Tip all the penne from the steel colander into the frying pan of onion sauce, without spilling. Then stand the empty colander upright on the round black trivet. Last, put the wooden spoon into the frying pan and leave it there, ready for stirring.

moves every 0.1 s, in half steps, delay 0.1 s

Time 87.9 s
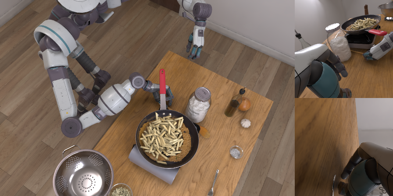C559 R544866458545561435582500557000t522545650i525570651m509554589e409866419 L574824523475596490479505598031t521468653i530417654m506416654e543798657

R495498490498498496500t499487504i498512504m500500503
R498500490496498496500m500500503
R500500489496498496500
R501502490497496497500m500500503
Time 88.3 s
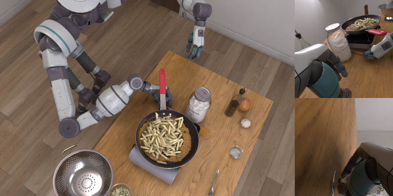C559 R543865457548559435581499559007t522539653i524578654m509554590e406866418 L574824523475596490479505598031t521468653i530417654m506416654e543798657

R501500490497496497500m500500503
R503500491497498497500i500501500
R504502493496498496500
R507502496496498496500
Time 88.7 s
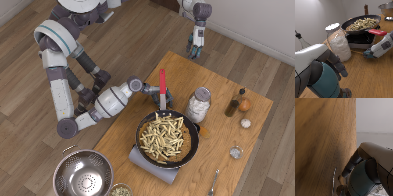C559 R543865455551556435580499560012t522535653i523580655m509554593e404866418 L574824523475596490479505598031t521468653i530417654m506416654e543798657

R507502496498498496500
R506500497500498497500
R501502499499498499500
R501504501
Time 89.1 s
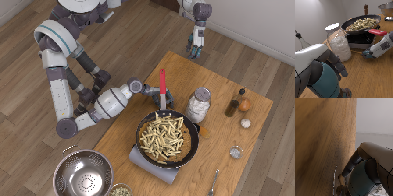C559 R545865454553554434579498561012t522535653i523581655m509554593e403866418 L574824523475596490479505598031t521468653i530417654m506416654e543798657

R501506501
R500506500
R500504500
R500504500
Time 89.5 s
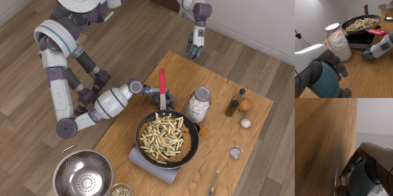C559 R545866454553553434579498562012t522535653i523581655m509554593e402867418 L574824523475596490479505598031t521468653i530417654m506416654e543798657

R500506500
R500500500
hold
hold
